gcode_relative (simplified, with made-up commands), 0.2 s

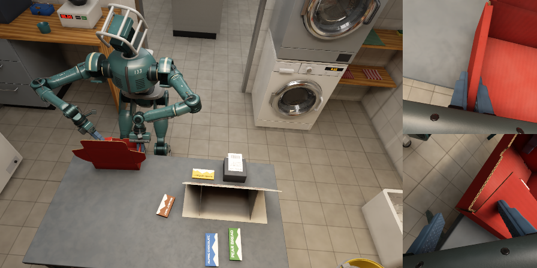R 434 -130 79, 13 52 -85, 52 69 50, 85. L 487 114 38, 48 2 -88, 4 -100 0, 9. Base. Camera 1287 453 1194, -64 0 -76, -6 100 4

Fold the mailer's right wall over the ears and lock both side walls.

T1 G91 G1 X13.9 Y7.6 Z-7.7 A-9.3 B-8.0 C6.6 S78.0
T2 G91 G1 X0.0 Y0.0 Z0.0 A0.0 B0.0 C0.0 S0.0
